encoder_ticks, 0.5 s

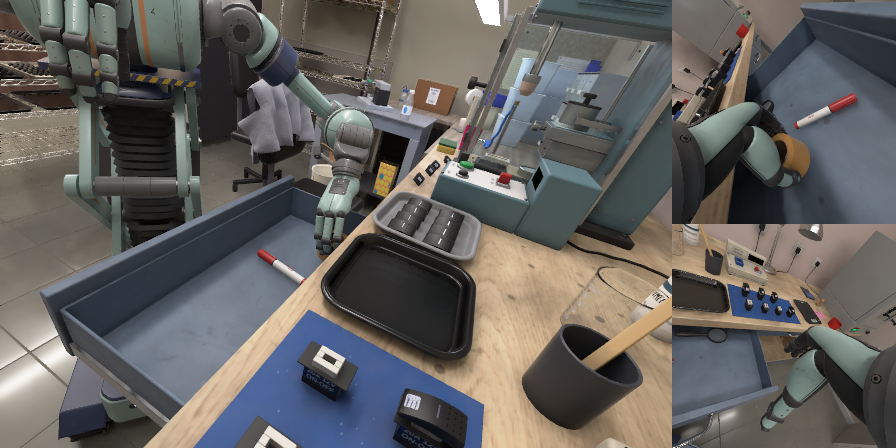R joints 104 13 -81 114 -110 102 -83, 451 48 345, 0 0 -100, 100 0 0, 96, tips 15 -12 123, 21 106 124, 4 106 125, -13 107 122. L joints -13 55 9 120 62 -62 -24, 435 379 71, 12 13 -98, -77 64 -1, 57, tips 16 -11 124, 21 -82 126, 3 -84 125, -13 -80 122. Torso joints 337. Camera 903 139 431, -76 40 -52, 36 92 18
3232,2200,1124,3348,795,3207,1102,96,15,-12,123,21,106,124,4,106,125,-13,107,122,1898,2673,2150,3415,2750,1343,1770,57,16,-11,124,21,-82,126,3,-84,125,-13,-80,122,337

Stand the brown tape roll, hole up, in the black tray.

3233,2200,1125,3348,796,3207,1102,96,15,-12,123,21,106,124,4,106,125,-13,107,122,2168,2709,2043,3477,2779,1168,1929,42,15,-32,121,20,-70,124,4,-77,124,-12,-76,121,337
